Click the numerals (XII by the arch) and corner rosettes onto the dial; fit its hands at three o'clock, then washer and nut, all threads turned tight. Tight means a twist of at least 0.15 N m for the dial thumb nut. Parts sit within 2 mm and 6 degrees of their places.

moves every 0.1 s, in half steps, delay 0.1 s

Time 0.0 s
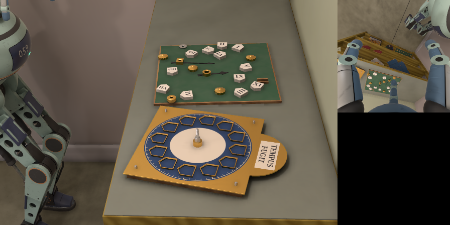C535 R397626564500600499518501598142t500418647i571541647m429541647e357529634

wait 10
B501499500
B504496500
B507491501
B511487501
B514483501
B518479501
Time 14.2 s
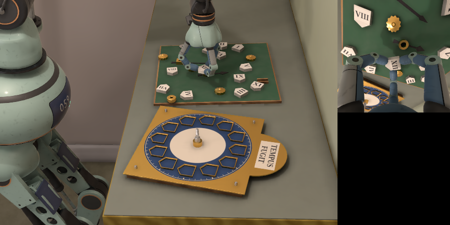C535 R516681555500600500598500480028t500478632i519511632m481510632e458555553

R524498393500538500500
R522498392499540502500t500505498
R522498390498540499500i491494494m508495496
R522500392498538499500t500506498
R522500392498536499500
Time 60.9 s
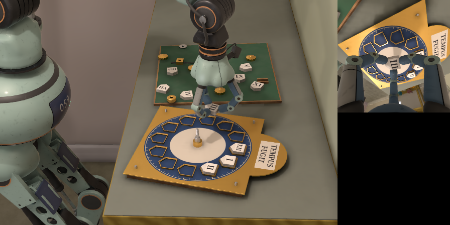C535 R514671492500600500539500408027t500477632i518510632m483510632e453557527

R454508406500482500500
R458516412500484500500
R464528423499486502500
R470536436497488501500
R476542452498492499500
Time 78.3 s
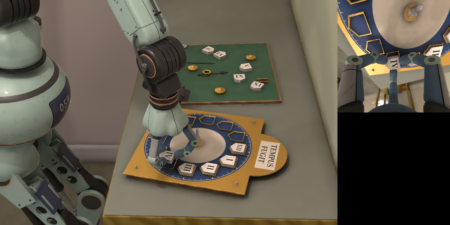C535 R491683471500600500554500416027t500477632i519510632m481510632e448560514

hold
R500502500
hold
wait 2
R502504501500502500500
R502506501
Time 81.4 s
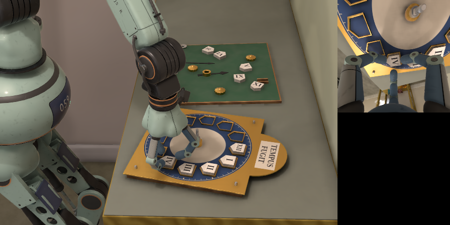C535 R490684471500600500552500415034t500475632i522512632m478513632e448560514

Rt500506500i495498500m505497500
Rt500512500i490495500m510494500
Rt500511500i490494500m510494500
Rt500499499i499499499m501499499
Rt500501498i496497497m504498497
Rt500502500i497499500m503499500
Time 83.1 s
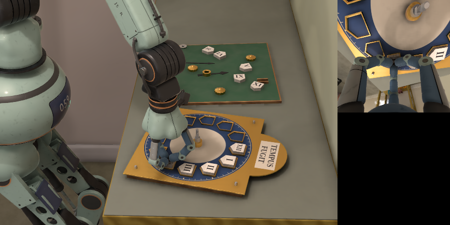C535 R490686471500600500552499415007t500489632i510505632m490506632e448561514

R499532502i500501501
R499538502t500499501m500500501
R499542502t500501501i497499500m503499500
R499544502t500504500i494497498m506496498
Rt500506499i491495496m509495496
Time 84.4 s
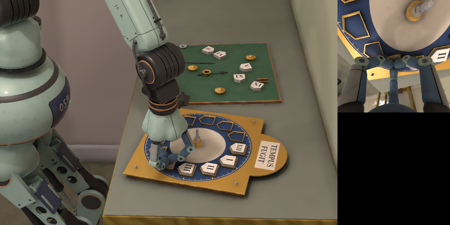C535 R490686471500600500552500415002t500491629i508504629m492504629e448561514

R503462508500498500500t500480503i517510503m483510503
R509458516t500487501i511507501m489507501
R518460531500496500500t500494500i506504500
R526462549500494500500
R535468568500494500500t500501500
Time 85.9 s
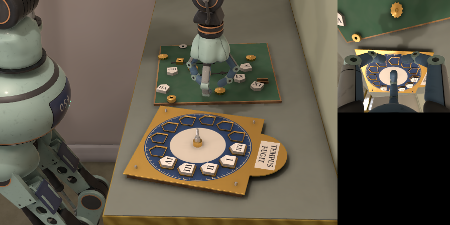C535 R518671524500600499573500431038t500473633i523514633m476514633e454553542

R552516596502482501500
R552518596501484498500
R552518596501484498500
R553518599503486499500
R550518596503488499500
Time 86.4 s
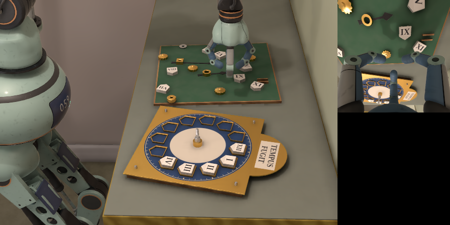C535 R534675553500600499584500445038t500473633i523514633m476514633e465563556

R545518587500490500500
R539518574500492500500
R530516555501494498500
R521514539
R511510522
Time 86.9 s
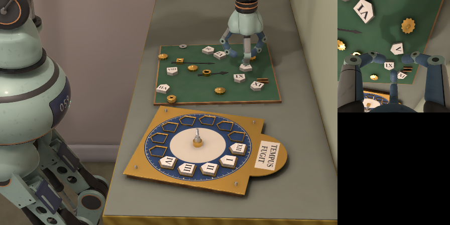C535 R544679573500600499587500451038t500473633i523514633m476514633e471571564

R505508509
hold
R502502501
R500500500500498500500
hold
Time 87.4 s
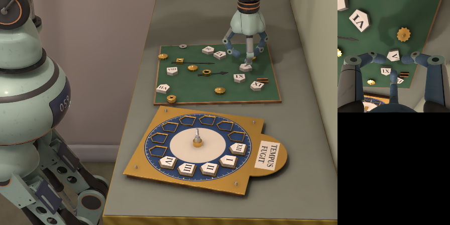C535 R546681576500600500588500452038t500473633i523514633m476514633e472574566

R500500500
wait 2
R500508500
R500516500
R500524500
R500526500500498500500
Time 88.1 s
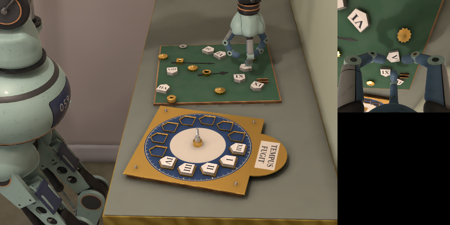C535 R546683576500600500588500452038t500473633i523514633m476514633e473575566

R500524500
R499522502
R499516502
R500510500
hold
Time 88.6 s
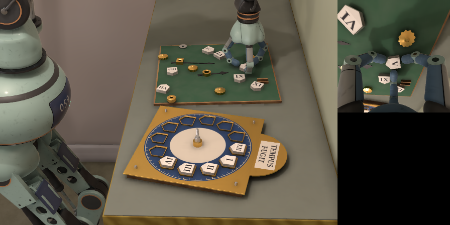C535 R546689576500600500588500453038t500473633i523514633m476514633e475578566

hold
Rt500505500i496497500m504497500
hold
Rt500505500i496497500m504497500
Rt500503500i495497500m505498500
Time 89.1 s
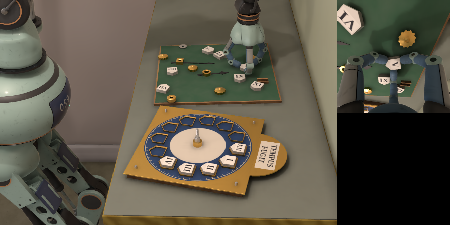C535 R546689576500600500588500453030t500478633i520511633m480511633e475578566

Rt500499499i499499499m501500499
Rt500502498i495497497m505497497
Rt500505496i491495494m509495494
Rt500507495i489494493m510494493
Rt500507496m509495494
R500496500
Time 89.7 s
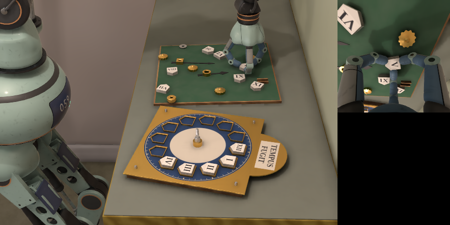C535 R546689576500600500588500453027t500478632i519511632m482510632e475578566

R500492500t500505497i492495495m508496496
R500488500t500504498i493496496m506497497
R500484500
R500480500
R500482500
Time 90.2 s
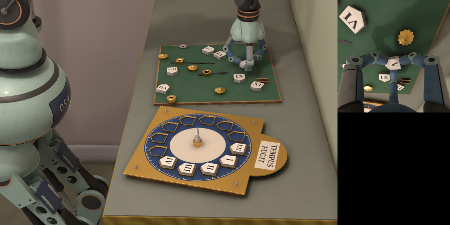C535 R546686576500600500588500453027t500477632i519511632m482510632e474576566

R500486500
R500490500
hold
hold
Ri494495496m506496497
hold
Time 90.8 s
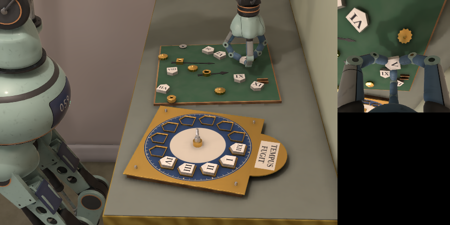C535 R546684576500600500588500453027t500477632i519511632m482510632e473575566

hold
R496498494
R492496488
R483496474500502500500
R475496460500506500500
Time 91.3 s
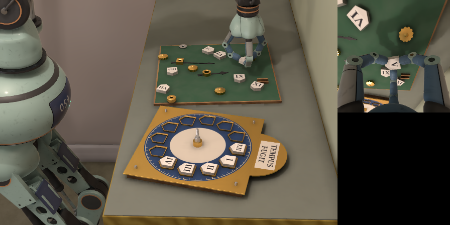C535 R544683574500600500588500453027t500477632i519510632m482510632e472573564

R464494445500508500500
R456492433500508500500
R447492418500510500500
R443492412499512502500
R440492409499514502500
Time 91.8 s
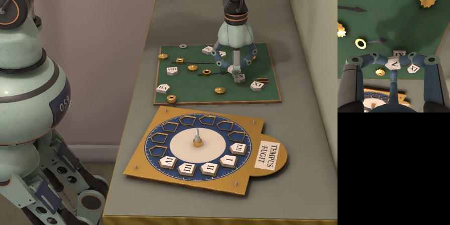C535 R533681556501600500584500446027t500477632i519510632m482510632e465563555

R440492407500516500500t500505497i492494494m506495496
R439492406500518500500
R440494409499518502500t500506497i491494494m507494496
R440494407499518502500t500507497i491493494m508494495
R442496408499518502500
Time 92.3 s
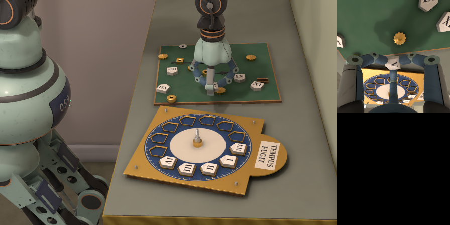C535 R516680531500600500575500434027t500477632i518510632m481509632e456555543

R440498407499518502500i491493493
R439498406500518500500
R440500409498516499500
R440502409497514501500
R443504410499512502500
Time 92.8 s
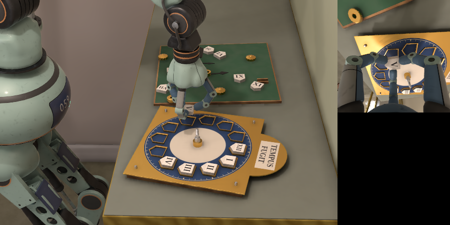C535 R500679505501600500563500422027t500477632i518510632m481509632e449552531

R447506416499512502500
R454510427499510502500
R459510441498508499500
R470510456498506499500
R480510468
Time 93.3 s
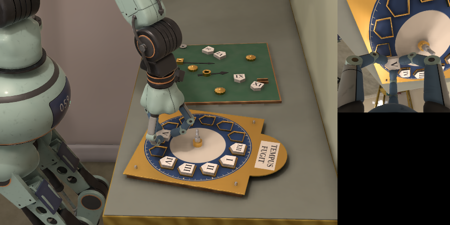C535 R487681485500600500556500417027t500477632i518510632m481509632e445553522

R490510483499502502500
R495510491
R499508497
R500506500i492492493
hold
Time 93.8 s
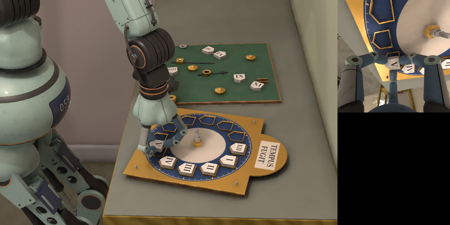C535 R485684482500600500554500416027t500477632i518510632m481509632e445555519

hold
hold
R500500500
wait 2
R500502500
R499506502
R499508502
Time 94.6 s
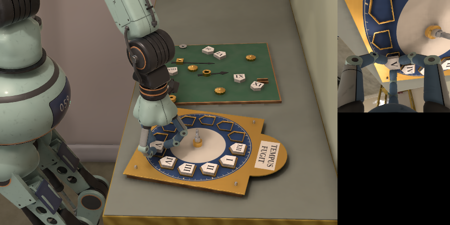C535 R485685482500600500554500416027t500477632i519510632m482509632e446555519

R499506502
R499506502500502500500
R500506500
R500504500
R500502500t500506497i494494495m505496497
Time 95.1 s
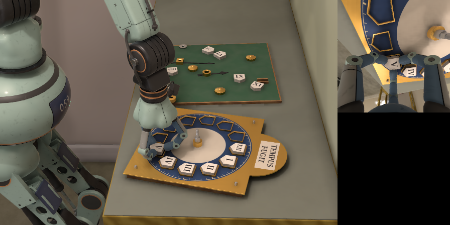C535 R485686482500600500554500416027t500477632i519510632m482509632e446556519

R500502500t500502499i498498499m502498499
Rt500499500i501501500m499500500
Rt500497500i502502500m497502500
Ri502501500m498501500
hold
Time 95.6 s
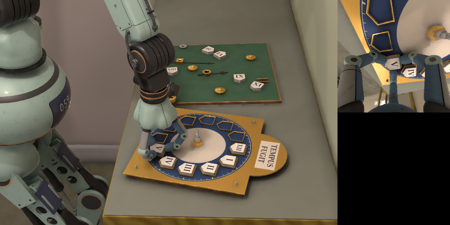C535 R485687482500600500554500416032t500474633i521511632m479511632e447556519

Ri501501500m499501500
Rt500501500m499502500
hold
Ri501501500
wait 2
R500494500
R500488500
R499486502
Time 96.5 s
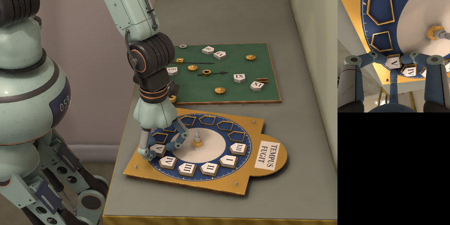C535 R485685482500600500554500416035t500475632i522512632m478512632e446555519

R497490503
R499494502
R500498500
hold
Rt500506500i495498500m505497500
Rt500512500i490495500m510494500
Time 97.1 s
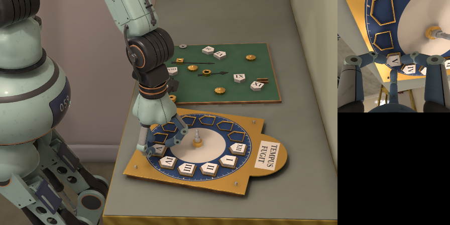C535 R484684482500600500554500416034t500475632i522512632m479512632e445554520

Rt500511500i490494500m510494500
Rt500499499i499499499m501499499
Rt500501498i495497497m504498497
Rt500502500i497498500m503499500
Rt500503501
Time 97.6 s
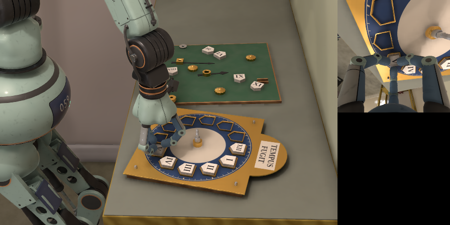C535 R484684482500600500554500416016t500483632i514508631m487508631e445554520

Rt500503501
Rt500502499i497498498m503498498
Rt500499500i499500500m499500500
Rt500502499i496498498m503498498
R500504500t500499501i501501501m499501501
R500508500t500502499i498499499m502499499
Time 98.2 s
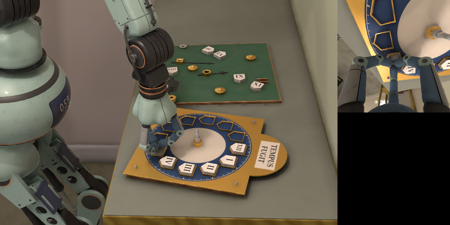C535 R484684482500600500554500416006t500488632i508505631m491505631e445554520

R500510500t500500501i502501502m498501502
R500512500
R500516500i502501501
R500524500
R500530500i502501502
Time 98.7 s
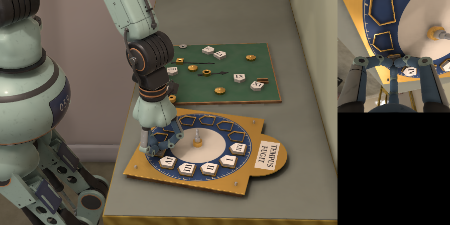C535 R484686482500600500554500416006t500488631i509505630m491506631e446556519

R500536500t500498502i502501502
R500540500t500501501i498499500m502498500
R500542500t500504500i494497498m506496498
Rt500506499i492495497m508495497
hold
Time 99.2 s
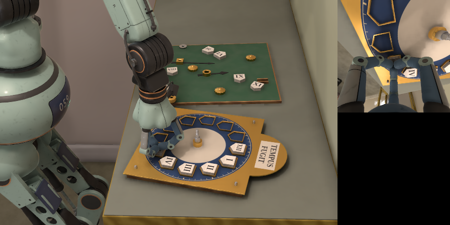C535 R485687482500600499554499416002t500490627i508504627m492504627e447556519

R497538501
Rt500503502
R499536502i494498500
R499528502t500500503i497500502m504499502
R499520502t500496505i502503505m498502505
R499508502t500493506i506505506m495504506
R499496504t500487506i511508506m489507506
R501484509t500477507i517511505m481512506
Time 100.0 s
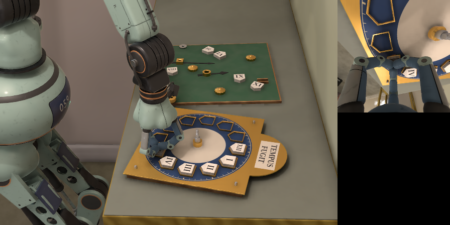C535 R485687482500600500554500416004t500489629i508504628m491504628e446556519

R505474515500502500500t500478505i518511503m481512504
R511472526500504500500t500491501i509505501m491506501
R517474539500508500500t500502498i502501500m500500499
R523478556500510500500t500505498
R525482571500512500500t500504499
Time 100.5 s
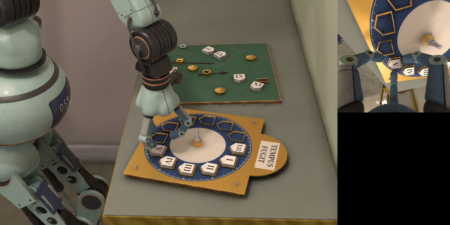C535 R487680489500600500550500413042t500470633i525514633m475515633e445551526

R533486584500514500500
R537488595500518500500
R540492600502520501500
R540494600502522501500
R541496601500524500500
